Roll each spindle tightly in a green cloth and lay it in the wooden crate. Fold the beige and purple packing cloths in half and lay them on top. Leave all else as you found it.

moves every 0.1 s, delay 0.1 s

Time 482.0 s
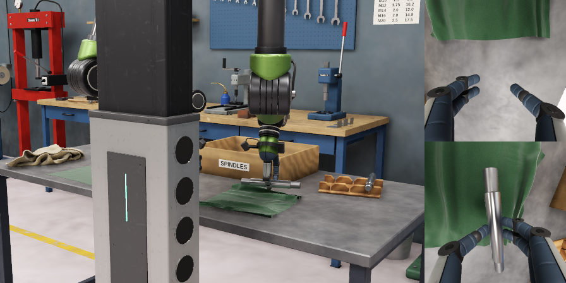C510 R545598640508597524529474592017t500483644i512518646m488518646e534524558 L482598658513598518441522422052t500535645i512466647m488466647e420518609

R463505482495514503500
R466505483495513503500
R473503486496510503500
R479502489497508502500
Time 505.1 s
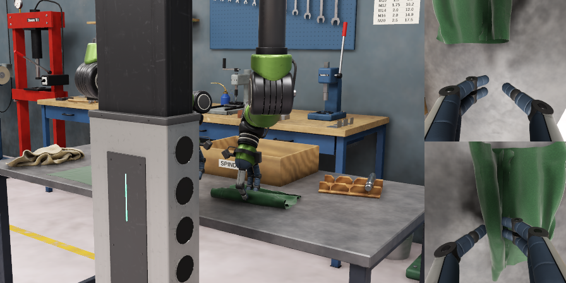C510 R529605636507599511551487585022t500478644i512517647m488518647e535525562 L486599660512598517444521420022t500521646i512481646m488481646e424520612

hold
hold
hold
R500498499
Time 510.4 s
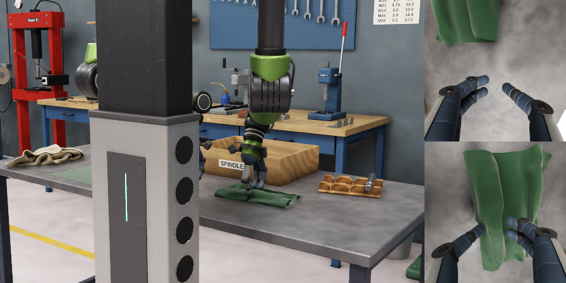C510 R533602644508599513550485585036t500473646i512526646m488526646e535524569 L486599660512598517444521420022t500521646i512481646m488481646e424520612

R500491499
hold
hold
hold
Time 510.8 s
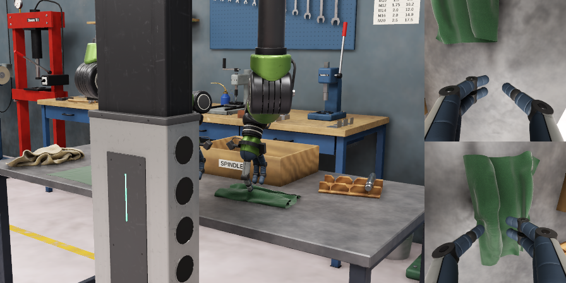C510 R533599644510598518550479584036t500473646i512526646m488526646e535525564 L486599660512598517444521420022t500521646i512481646m488481646e424520612

R501500498503500500500t500505500i500496500m500496500 L504499498501501498500
R503499498505499500500t500506500i500495500m500495500 L510498497502501495500
R505498497509497500500 L517498496504502491500
R507497497513496500500t500502499i500499500m500499500 L524497494506502488500
R509497495516495500500t500508498i500495499m500495499 L529497493507503485500
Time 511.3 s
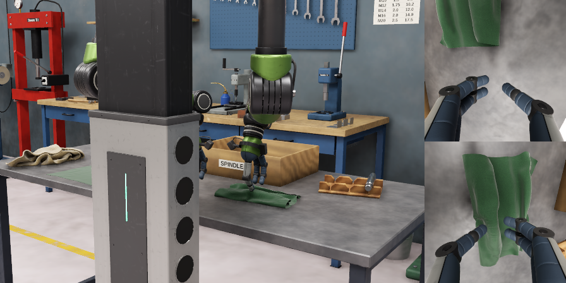C510 R534599644510597522549476584027t500478646i512522646m488522646e535524561 L488599660516597518444524421022t500521646i512481646m488481646e423520612

R511496495519495500500t500501500i500498500m500498500 L533497492507504483500
R511496495520494501500t500506498i500495499m500495499 L535497492508504482500
R512496496520494501500t500497501i500500501m500500501 L536497492508505482500
R512497496520494500500 L537496492508504482500
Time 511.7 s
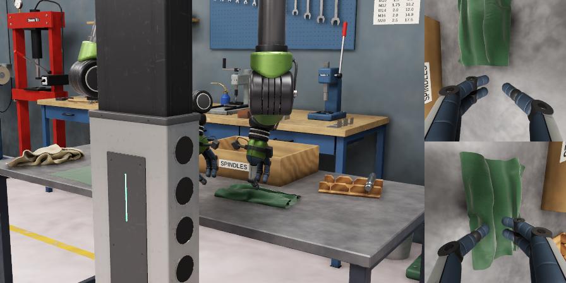C510 R537598643508591541545460580020t500482645i512519646m488519646e534523550 L499598658533591525447540426022t500521646i512481646m488481646e419519613

R512497496520494500500 L536497492508504482500
R511497496520494500500 L536497492508504482500
R511496496520494500500 L535497492508505482500
R511496496519495500500 L534497493507505482500
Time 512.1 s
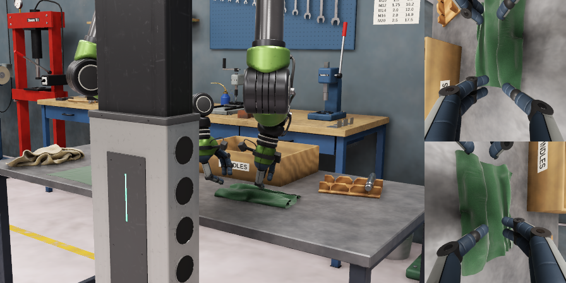C510 R541597642503580560540444572023t500480646i512520647m488520647e530521540 L511597656551580531453557432022t500521646i512481646m488481646e415518617

R510497496517495500500 L531497493507504484500
R508498497514496500500 L525498494505503487500
R506499498511497500500 L519499495504502490500
R504504498 L512504498
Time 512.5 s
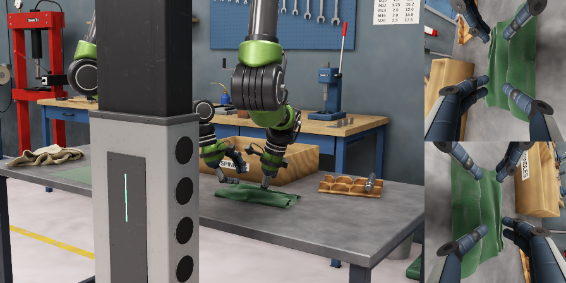C510 R544596642500568574536431563023t500480646i512520647m488520647e524519534 L521596654565568534461569439022t500521646i512481646m488481646e415518620

R502509499 L506509499501501497500
R501512500 L502512500
R500513500 L500513500
R500511500 L500511500
